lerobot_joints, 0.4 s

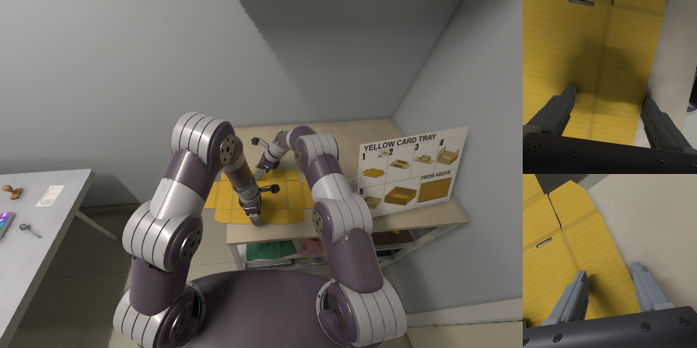R joints -11 66 3 64 40 45 90, 594 13 20, 6 47 -88, 96 -28 -8, 57. L joints -23 37 14 112 47 14 66, 398 7 17, 5 -21 -98, -100 1 -5, 88. Torso joints 664. Base. Camera 19 -1 733, 62 0 -79, -1 -100 0
{"right_j1.pos": -10.6, "right_j2.pos": 66.0, "right_j3.pos": 2.7, "right_j4.pos": 64.2, "right_j5.pos": 39.7, "right_j6.pos": 45.0, "right_j7.pos": 89.9, "right_grip.pos": 61, "left_j1.pos": -22.7, "left_j2.pos": 37.4, "left_j3.pos": 13.7, "left_j4.pos": 112.3, "left_j5.pos": 46.7, "left_j6.pos": 13.6, "left_j7.pos": 66.3, "left_grip.pos": 93, "t1.pos": 663.8, "forward.pos": 0.0, "left.pos": 0.0, "turn_left.pos": 0.0}

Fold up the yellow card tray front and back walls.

{"right_j1.pos": -10.8, "right_j2.pos": 63.1, "right_j3.pos": 4.3, "right_j4.pos": 67.9, "right_j5.pos": 41.2, "right_j6.pos": 43.4, "right_j7.pos": 88.1, "right_grip.pos": 60, "left_j1.pos": -22.1, "left_j2.pos": 38.9, "left_j3.pos": 10.4, "left_j4.pos": 112.0, "left_j5.pos": 41.4, "left_j6.pos": 14.8, "left_j7.pos": 71.1, "left_grip.pos": 93, "t1.pos": 663.9, "forward.pos": 0.0, "left.pos": -0.1, "turn_left.pos": 0.0}
